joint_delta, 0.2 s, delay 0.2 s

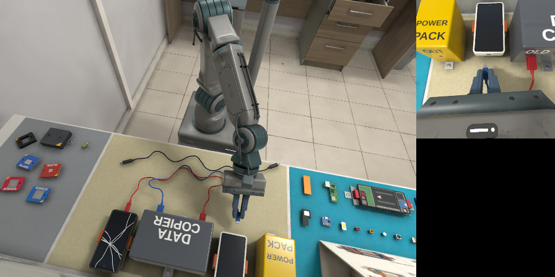R joints 36 7 64 117 -39 28 48, 543 176 58, 61 9 -78, 14 -99 0, 10. Torso joints 292. Base. Camera 753 95 700, -56 -7 -82, -21 98 6

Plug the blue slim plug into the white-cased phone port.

R419538444476395550638490 B500500500
